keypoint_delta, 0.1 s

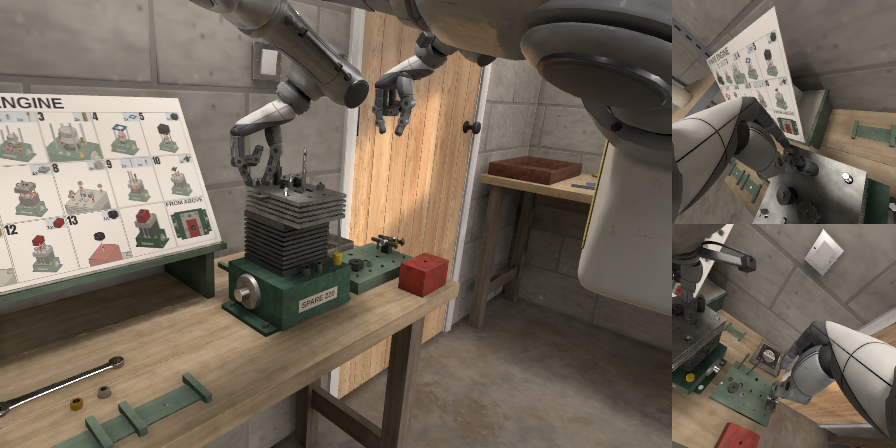R 118 70 930, -1 100 0, -73 0 69, 12, tips 15 31 134, 17 70 135, 7 47 80, -11 43 71. L -140 166 809, 0 100 1, 100 0 9, 7, tips 16 -32 134, 17 -64 136, 6 -47 80, -11 -44 71. Base. Camera 422, 2 29 96, 100 -6 0

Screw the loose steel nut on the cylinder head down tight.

R500500500503500496496500502t500499500i500500500m500500500r500500500 L501501500495500499504500500t501500500i501507499m500500500r500500500 B500500500
